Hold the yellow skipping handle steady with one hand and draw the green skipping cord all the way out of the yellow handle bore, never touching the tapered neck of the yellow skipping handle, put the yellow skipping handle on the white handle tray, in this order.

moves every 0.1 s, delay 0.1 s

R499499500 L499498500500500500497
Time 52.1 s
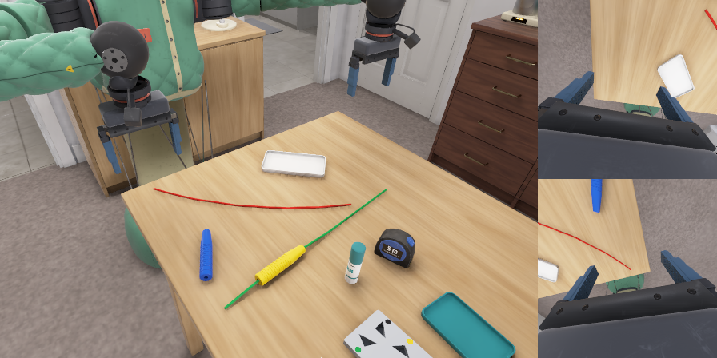C539 R443605395500600500415500447110e318566391 L567600468500600500415500448110e589561592

R501499499499498499500 L497498497499502500500
R505499496499495499492 L495499492499504499490
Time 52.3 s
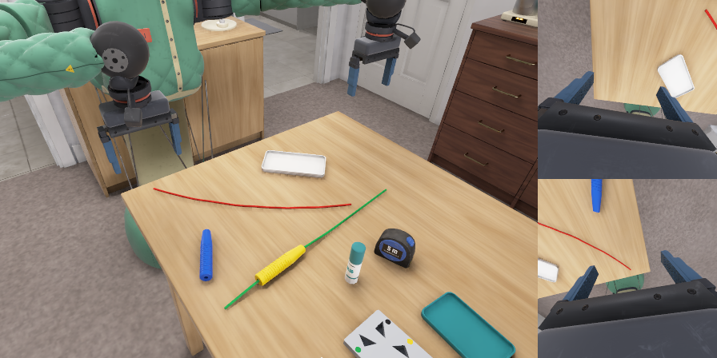C539 R443605395500600499415500447110e318566391 L567600468500600500414500449107e589561592

R513500491498489498500 L492501482497508498500
R521501485496482496493 L488502471495513498489
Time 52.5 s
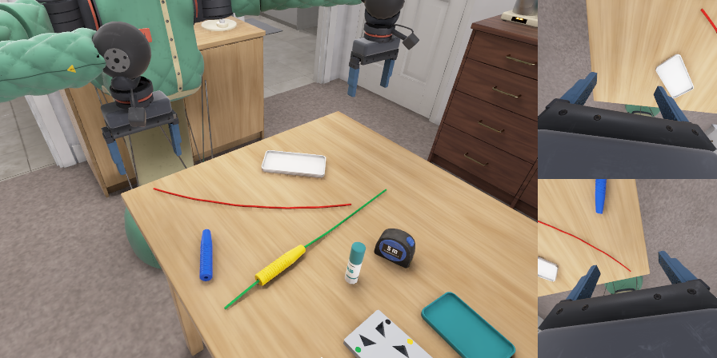C539 R446605393501600498420500440102e320566390 L566600464501600498412500453100e589561589

R529502481494476495500 L484503461494518497500
R535502478494472493492 L481504453492522497490
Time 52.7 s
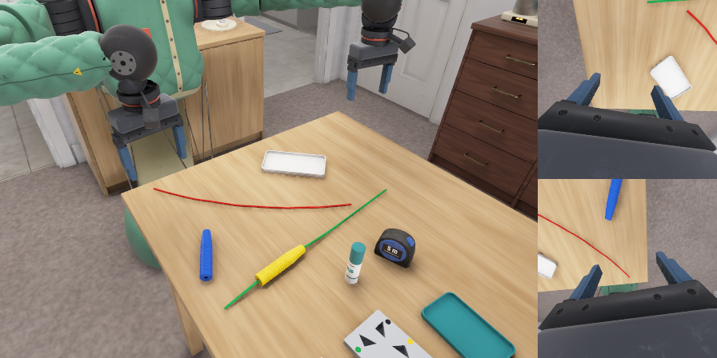C539 R452605389506600495431500427095e324567389 L563601456502600493406500465089e589561582

R538502477495470492500e524506495 L479505449491523497500e497502457
R537502477495469491492 L478504449491523498489
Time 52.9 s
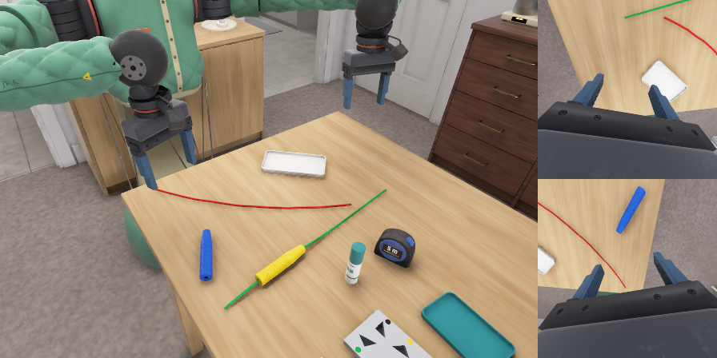C539 R461606384512599494449501414087e329568388 L559603445502599487402500482079e589562574

R538501478496469491500 L477503449490524499500
R539501478497469490492 L477504448490524500489
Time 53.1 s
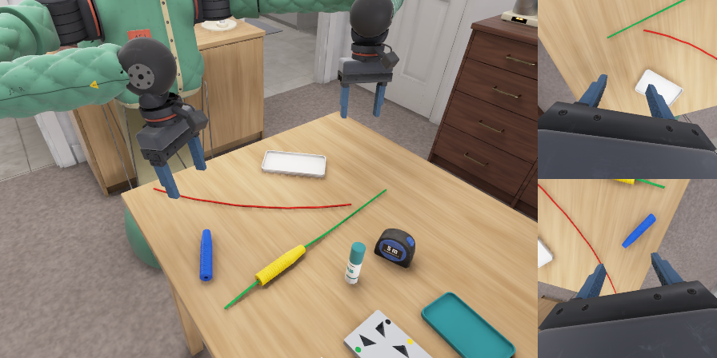C539 R469607379520598495471501404079e333570388 L554604434500598480400500500068e588563566

R539501479498469490500 L478504449490523501500
R538502479499469490492e529515498 L477504449490524502490e491512457
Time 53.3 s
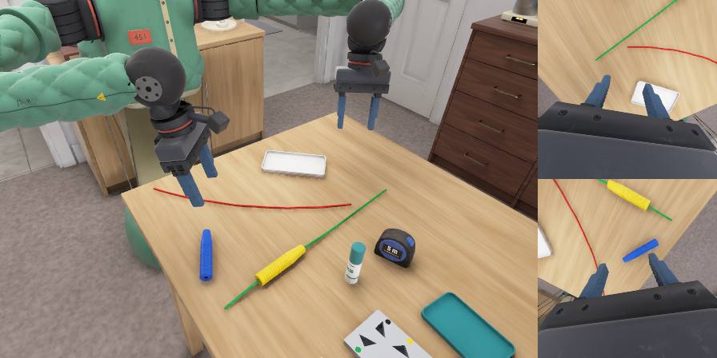C539 R478607374527596499494501400071e338573387 L550605422495596474401500517057e587565558

R538502480500469489500 L477504449490524503500e490514457
R537500480501470489493 L477504450491523503489e488515457
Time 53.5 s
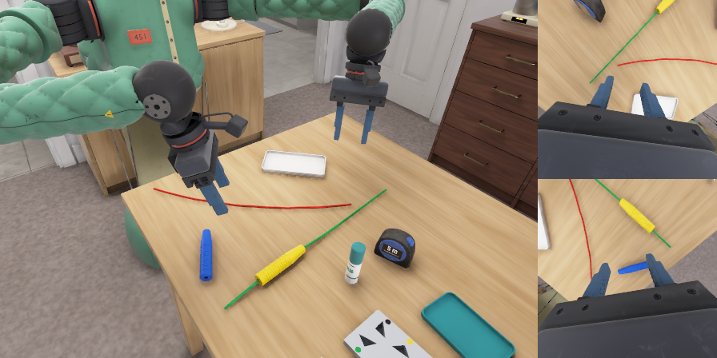C539 R486608369534594506517501401063e344575387 L545607411488594469406499535047e585567550

R536502481503470490500 L476505450491524504500e485517453
R535504483504471491497 L476505451491524505494
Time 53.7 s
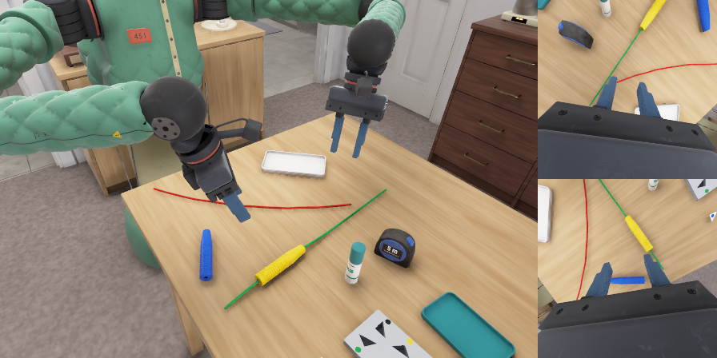C539 R494609365538591517539501408056e352579387 L540608400480592467414500551036e582570541

R530511485503474493500 L478508455492521505500
R523520489502480494500 L482515464494517504500
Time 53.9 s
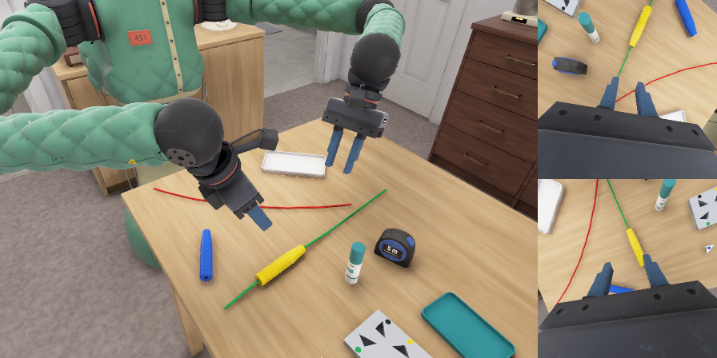C539 R501611361538588527557501418053e362582387 L535610390470589466424500565030e579574532

R513528494502488496500e529520506 L487521476496512503500
R506532498501495498500e518518505 L491525486497507502500
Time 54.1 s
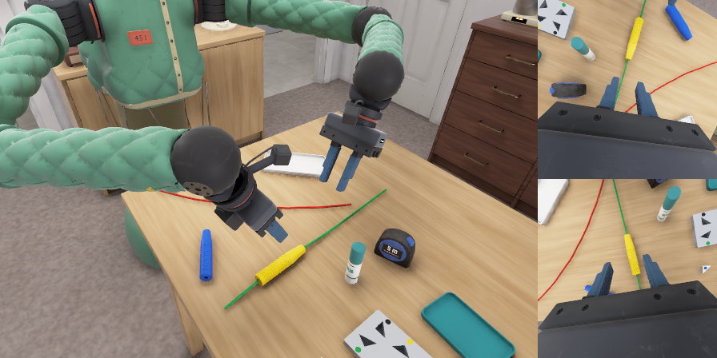C539 R505618359537587533565501424053e367586388 L532615384465587466430500572030e576578527

R502528500500498499500 L495523494498504501500
R499520501 L498517499499501500497
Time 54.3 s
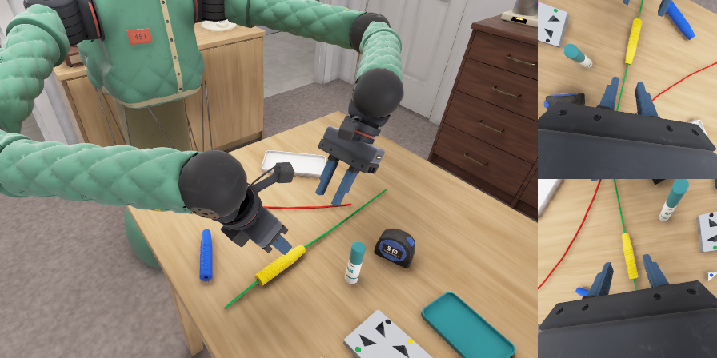C539 R506624359537586534566500425053e368589389 L531621382463587466433500574030e575582526

R499510500 L500509500500500500497
R499503500 L499503501500500500497
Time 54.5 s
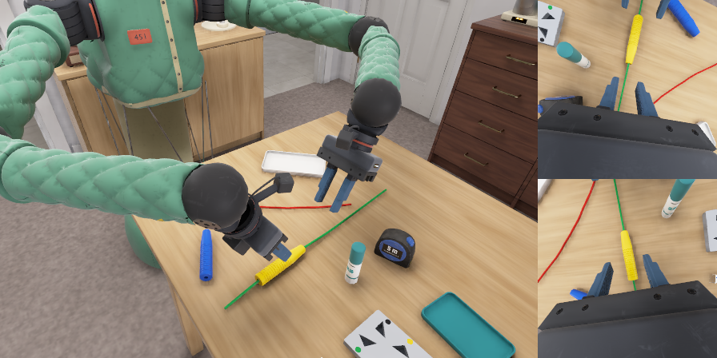C539 R505627359537586534566500425053e367591389 L531624382463587466433500574027e575583526

L499499501
hold
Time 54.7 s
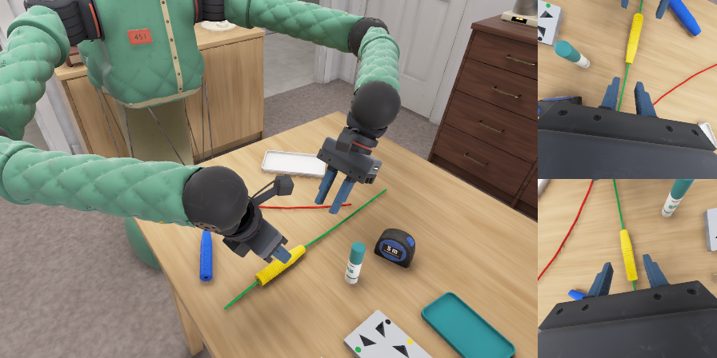C539 R505628359538586533566500425053e367591389 L531624382463587466433500574027e575583526

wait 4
R499497502 L499497501
hold
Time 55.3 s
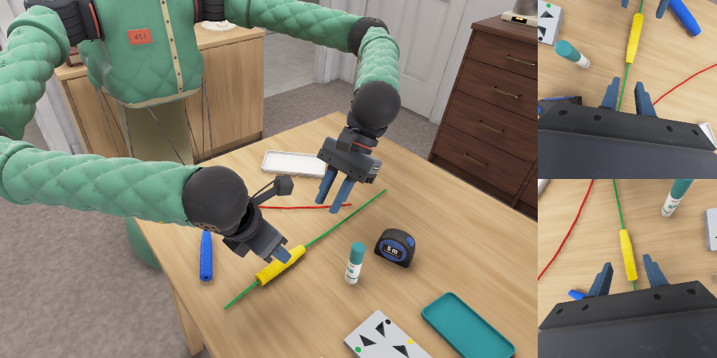C539 R505627359538586533566500425053e367591389 L531624382463587466433500574027e575583526

L498497501
hold
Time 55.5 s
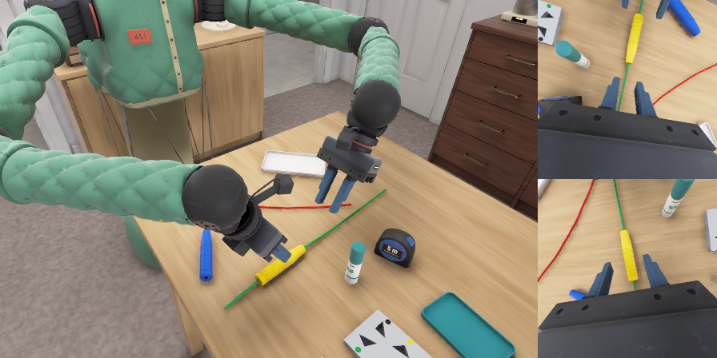C539 R505627359538586533566500425053e367591389 L531623382463587466433500574027e575583526

L499498501
R499498501
R499500501 L500501501
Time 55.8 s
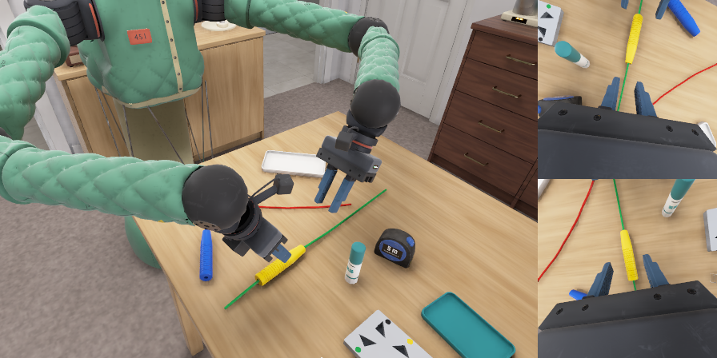C539 R505627359538586533566500425053e367591389 L531623382463587466433500574027e575583526

R499504501 L499506501
R498512500 L499516501
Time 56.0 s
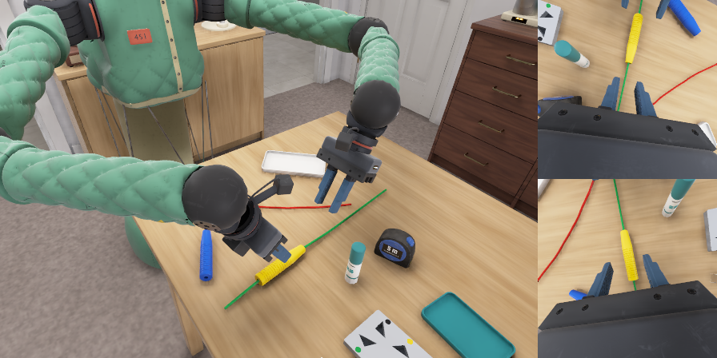C539 R505628360538586533566500425053e367591389 L531625382463587466433500574027e575584526

R498519500 L499526500
R499525500 L499533500e494518493
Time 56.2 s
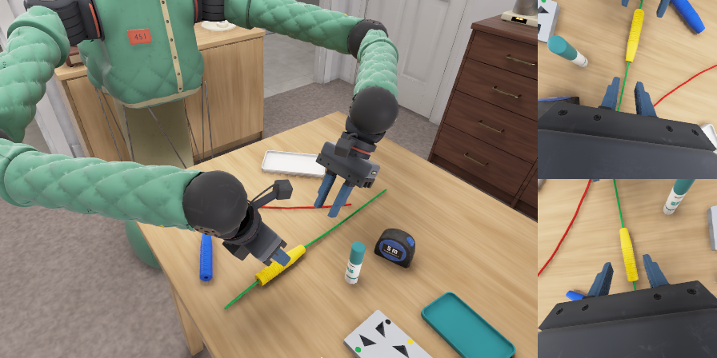C539 R505632359538586533566500425053e367594390 L531631382463587466433500574027e575587526

R499526501e510513504 L499533500e495517494
R499522501 L500528501e494517494
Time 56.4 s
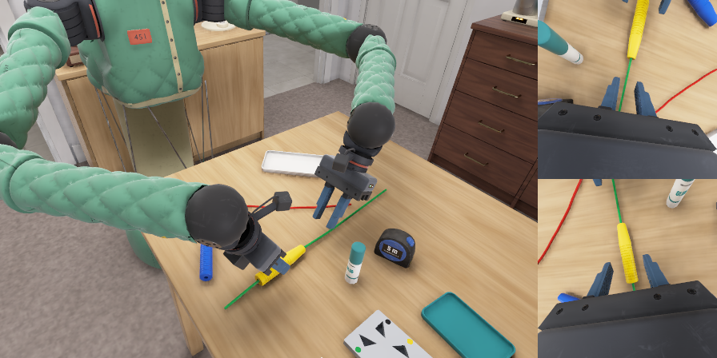C539 R505639359537586534566500425053e367596390 L531638382463587466433500574027e574590526

R498516501 L499522502500501500500e494515494
R499511501 L499514501
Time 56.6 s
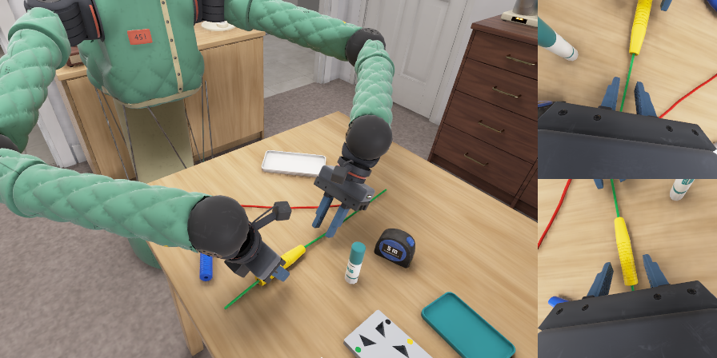C539 R505643359538586533566500425053e367598390 L531644382463587467433500575027e574592526

R499506500 L499507500
R499502501
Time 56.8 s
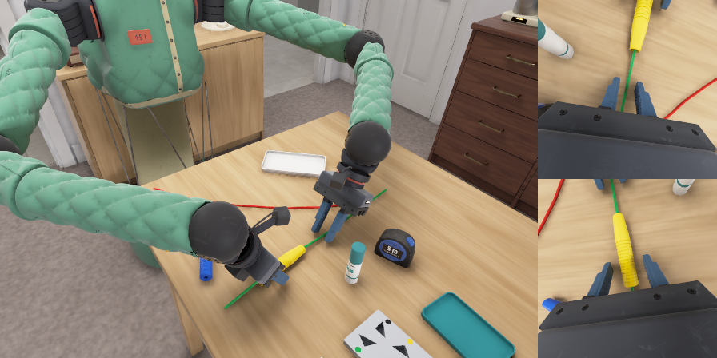C539 R505645359538586533566500425053e367599391 L531646382462586467434500575027e574593526

L499499501
hold
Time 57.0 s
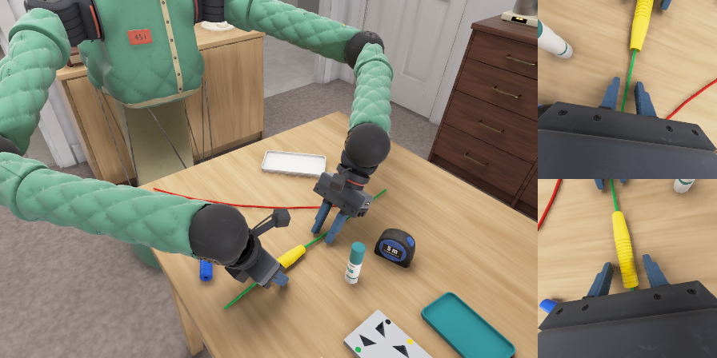C539 R505645359538586533566500425053e367599391 L531646382462586467434500575027e574593526

R500498500500500500460 L499499501500500500473
R500498500500500500460
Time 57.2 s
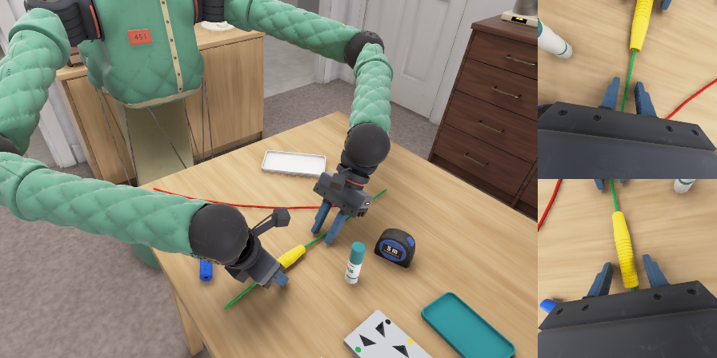C539 R505645359538586533566500425053e367599391 L531646382462586467434500575026e574593526

R499498501500500500460
R499499501500500500460
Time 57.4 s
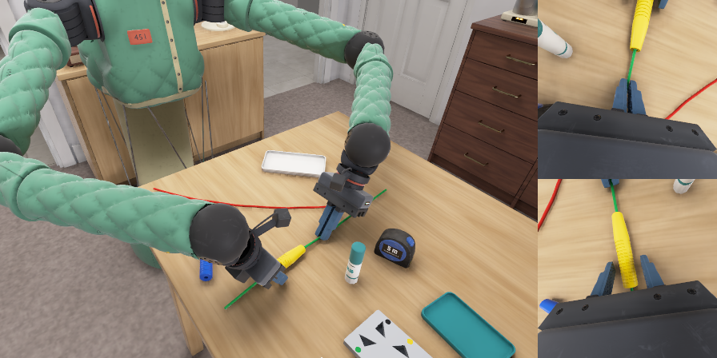C539 R505645359537586534566500425024e367599391 L531646382462586467434500575004e574593526

R499499501500500500476
hold
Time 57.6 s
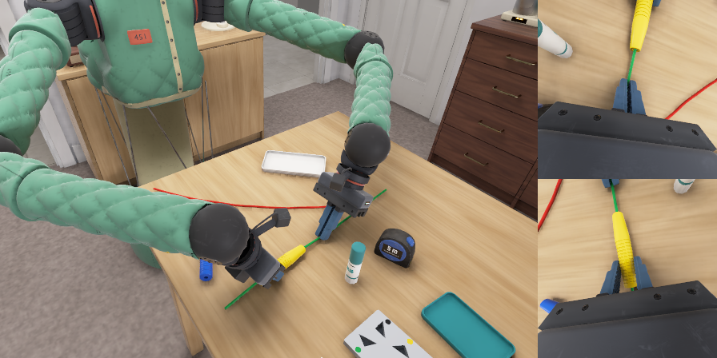C539 R505645359537586534566500425024e367599391 L531646382462586467434500575004e574593526

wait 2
L501497502
L504496505
L510493510
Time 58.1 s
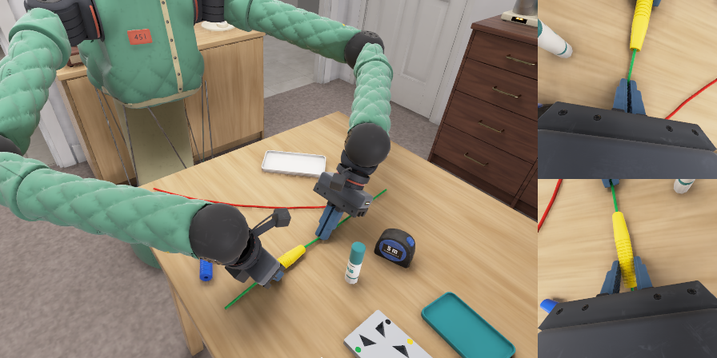C539 R505645359537586534566500425024e367599391 L532646383462587467434500575004e574593527

L516493515
L522494521
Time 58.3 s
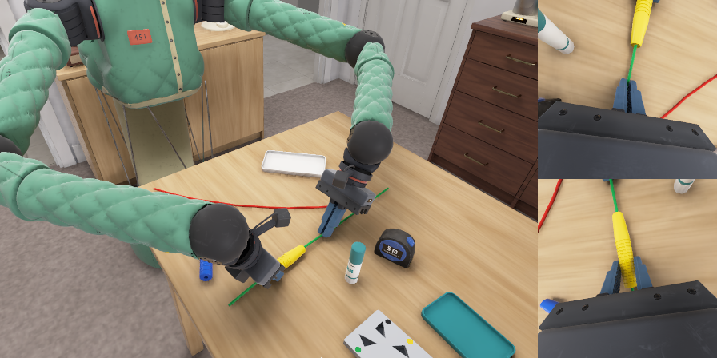C539 R505645359537586534566500425024e367599391 L534644385463586467434500575004e576593530

L527496525e508500519
L530497527
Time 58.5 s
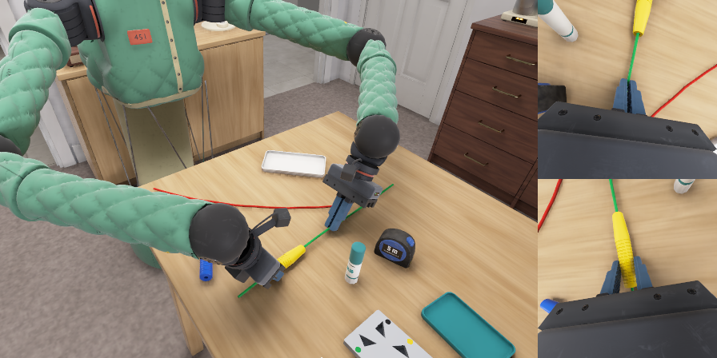C539 R505645359537586534566500425024e367599391 L540644390462586467434500575004e578592536

L532498529
L532499530
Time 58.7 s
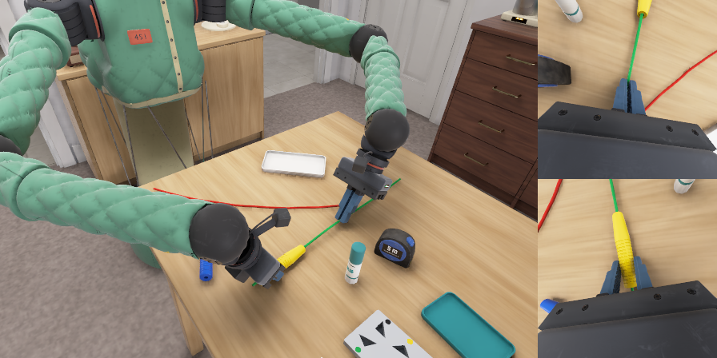C539 R505645359537586534566500425024e367599391 L547644396462586467434500575004e581592543

L532498530e507501523
L532498529e506500522
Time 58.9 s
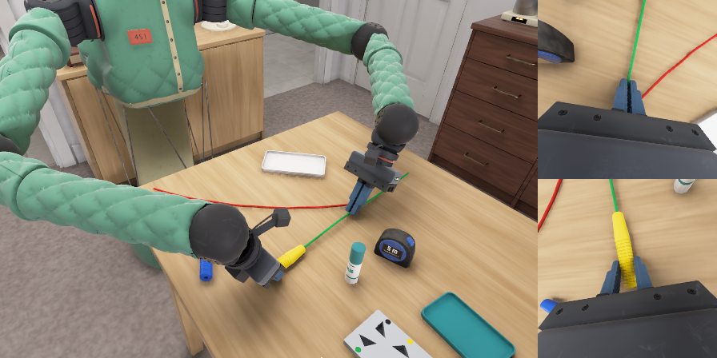C539 R505645359537586534566500425024e367599391 L554643402462586466434500575004e583592549

L531498528e505501520
L530499528e504502519
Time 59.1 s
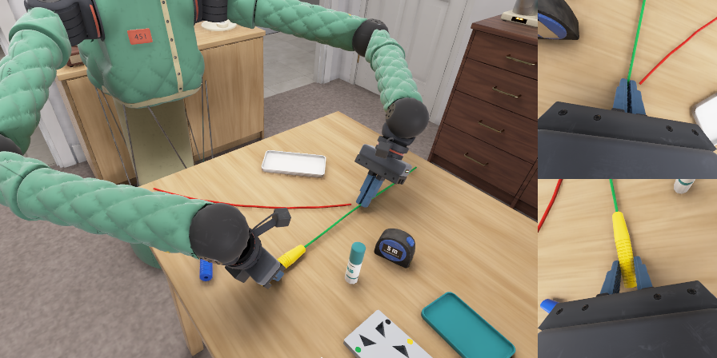C539 R505645359537586534566500425024e367599391 L561643408462586466434500575004e585591556

L530500528e504501519
L526501525
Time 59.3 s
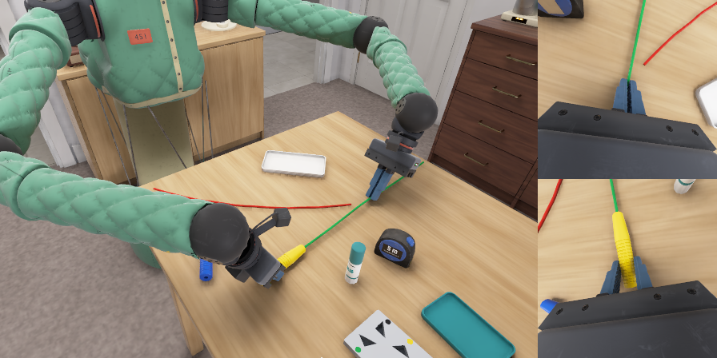C539 R505645359537586534566500425024e367599391 L568644414462586467434500575004e586591562

L521502520
L513502513
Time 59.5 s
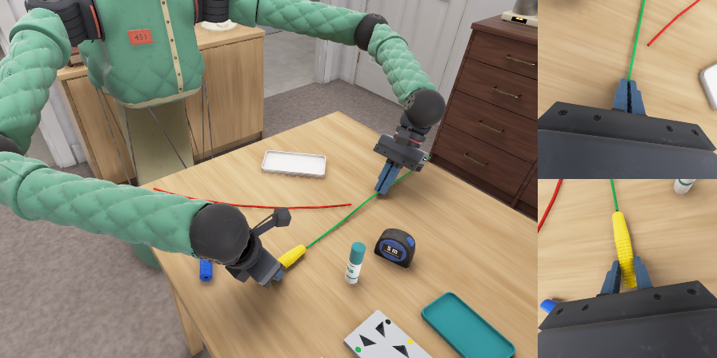C539 R505645359537586534566500425024e367599391 L573644420462586467434500575004e587591566

L507501507
L503500504
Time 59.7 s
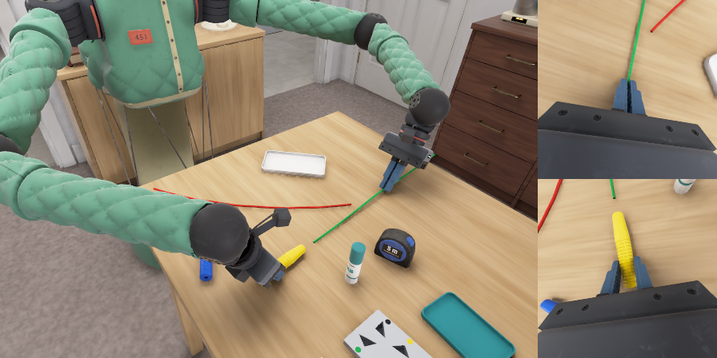C539 R505645359537586534566500425024e367599391 L576645422462586467434500575004e587591567

hold
hold
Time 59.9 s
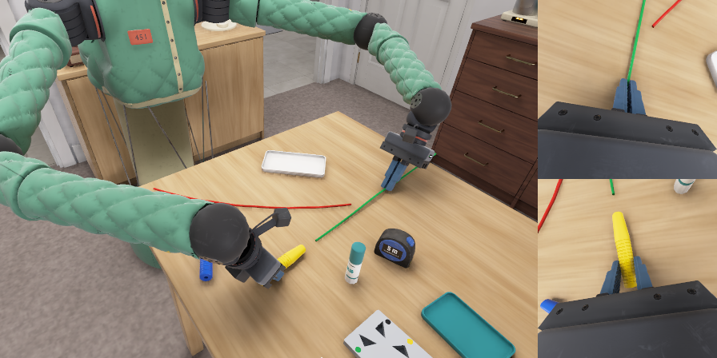C539 R505645359537586534566501425024e367599391 L577646423462586467434500575004e587591568

L499498500
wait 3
L498497500
hold
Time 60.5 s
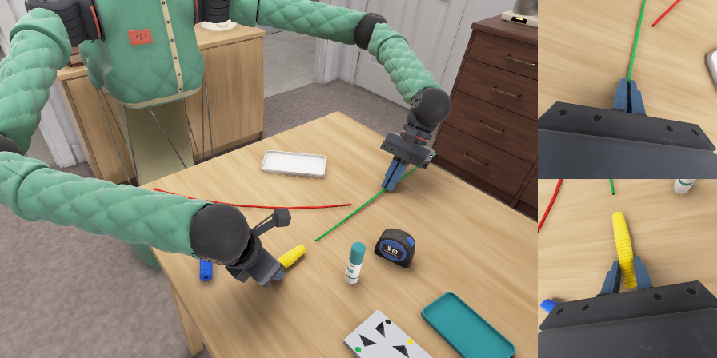C539 R505645359537586534566500425024e367599391 L577646422462586467434500575004e587591568

hold
L499498500
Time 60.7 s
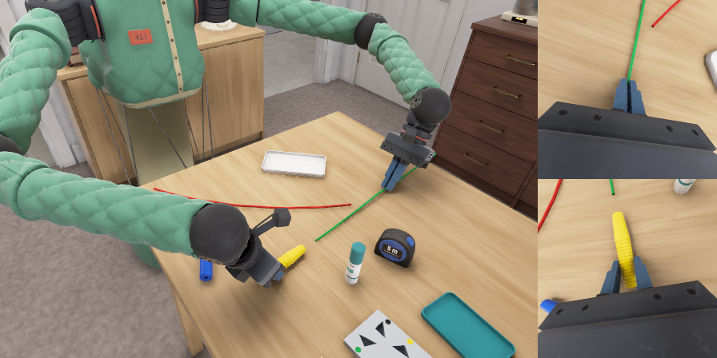C539 R505645359537586534566500425024e367599391 L576645422462586467434500575004e587591568

hold
R499496500 L499498500500500500525
R499491500
R499482501
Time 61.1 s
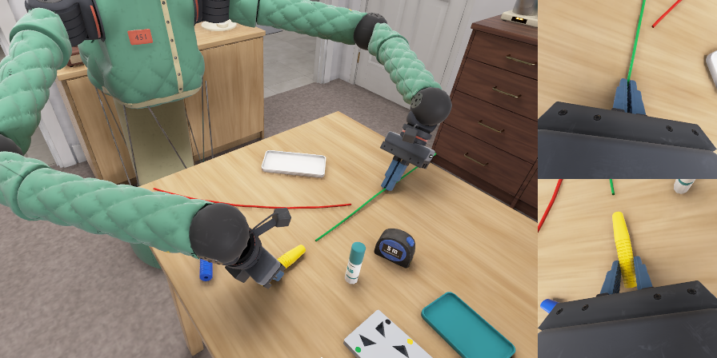C539 R505644359537587534566501425024e367599391 L576645422462586467434500575014e587591567

R499473501
R499466504500501500500e507487499 L499493501
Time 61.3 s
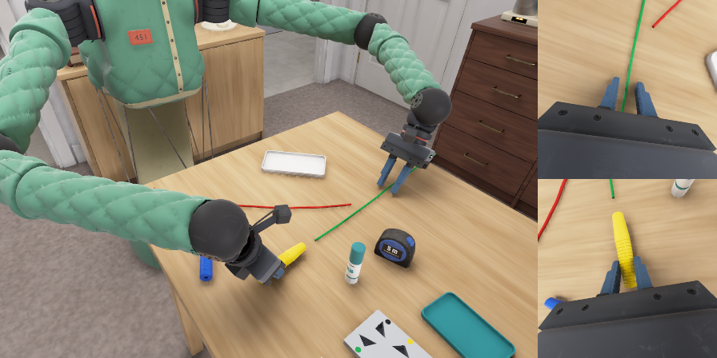C539 R505640359537587533566500425024e367596390 L576645422462586467434500575029e587591567

R500465509500502500500e506484498 L499486501
R501469517500505500500 L498476500
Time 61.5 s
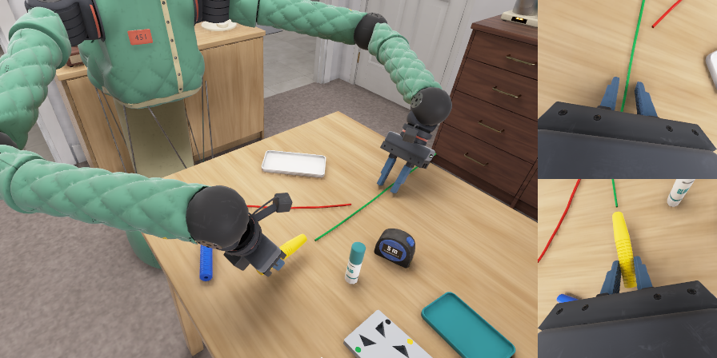C539 R505633360538587533565500424024e366592389 L577644422462586467434500575029e587590568

R502478529500508500500 L498466500
R503485540500510500500 L498459500
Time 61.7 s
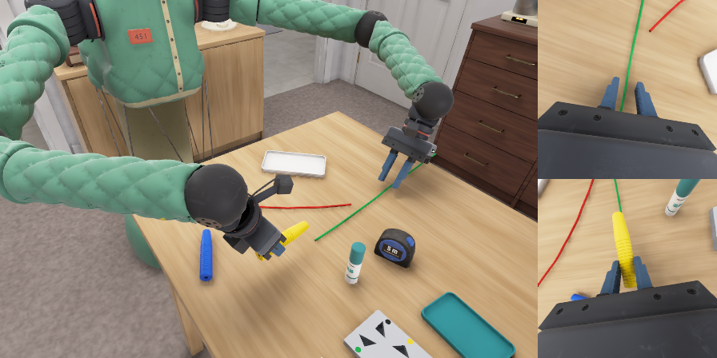C539 R506627365539587531562500421024e364591389 L576638422462586467434500575029e587588568

R504492548500512500500 L499457501e500488491
R505497553500514499500 L499463500e500488491
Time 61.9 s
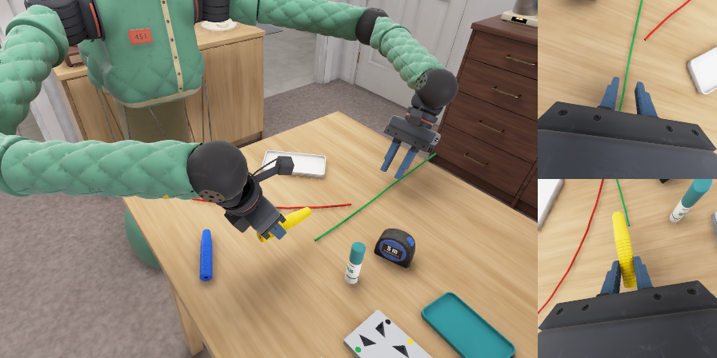C539 R507625374541587527555500416024e360590388 L576630422462586467434500575029e588585568

R505498554501515499500 L499474500
R505498553501515500500e501501500 L499486500
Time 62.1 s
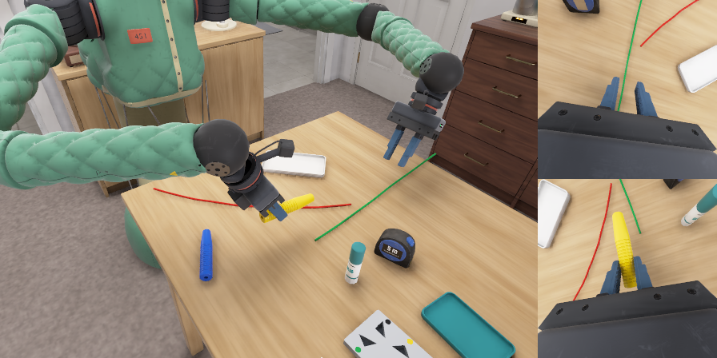C539 R508625386545587522545499411024e358591388 L576623422462586467434500575029e588582567

R506498554501514500500 L499493500
R505497554500514500500
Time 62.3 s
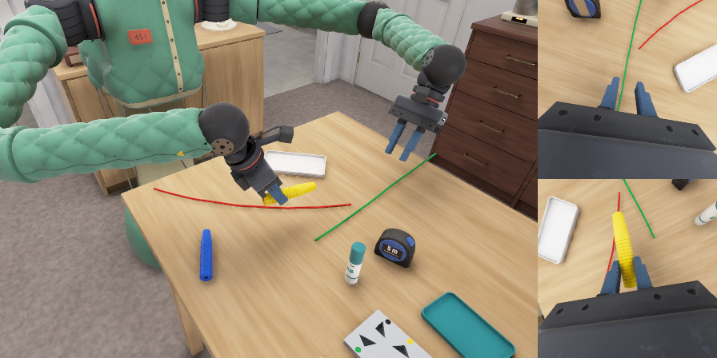C539 R510624397547587517535500406024e358590388 L577621422462586467434500575029e588582567

R504498554500515500500
R504497554500515500500
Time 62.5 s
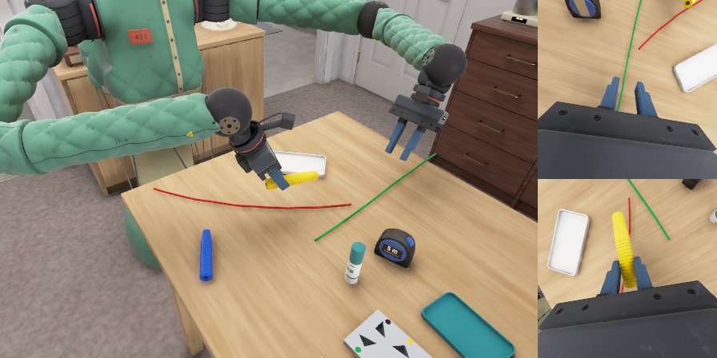C539 R511624409548587512525500403024e360590388 L577621422462586467434500575029e588582567

R504498554501514500500
R504498555501514500500e526500503
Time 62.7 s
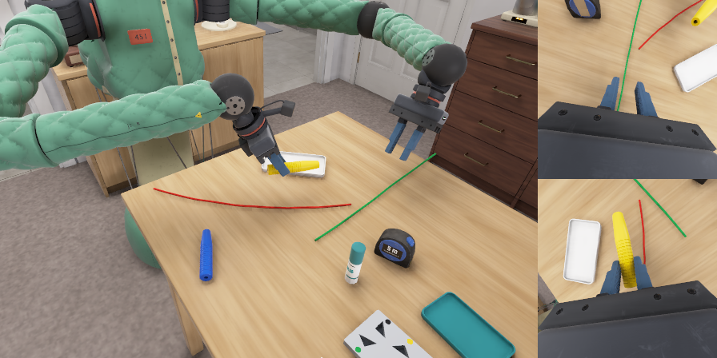C539 R512624420549587507513500401024e364590389 L577620422462586467434500575029e588582567

R504498553500515500500 L499498500
R504497551500514500500
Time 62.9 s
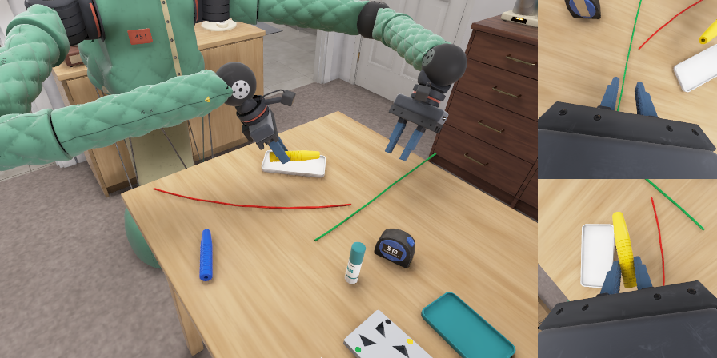C539 R513624432550587502503500400024e370589389 L577621422462586467434500575029e588582567

R503499544500512500500
R502498535500509500500 L498498500
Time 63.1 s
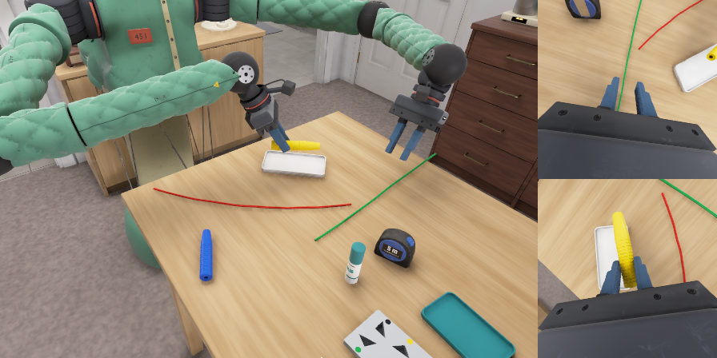C539 R514624442550587496493500400024e376589390 L577620422462586467434500575029e588582567

R501498523500506500500
R500498513500504500500
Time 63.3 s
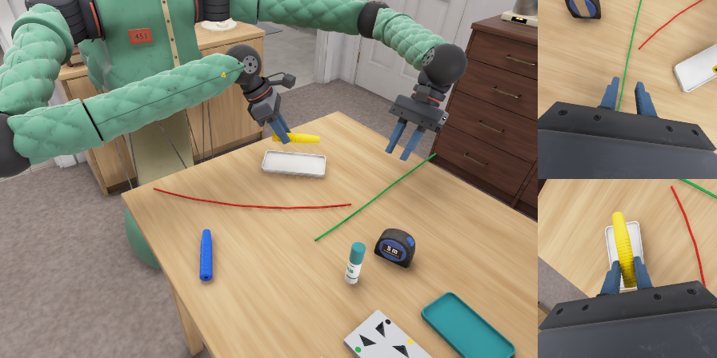C539 R515624449549587493486500401024e380590391 L577621422462586467434500575029e588582567

hold
hold
